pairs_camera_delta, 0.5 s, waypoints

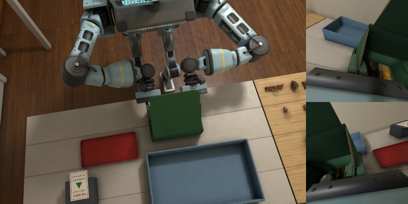R -7 71 1037, 13 99 -9, -99 14 3, 3. L 198 40 1041, 19 98 8, -98 19 -7, 3. Base. Camera 1104, -4 -36 -93

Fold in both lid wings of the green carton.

R: position x=+1 y=+1 z=+1 rotation rx=+0.4 ry=-0.1 rz=-0.3 grip=+2 | L: position x=-1 y=+1 z=+0 rotation rx=+0.1 ry=+0.6 rz=+0.3 grip=+17 | base forward=+0 left=+0 turn_left=+0.0
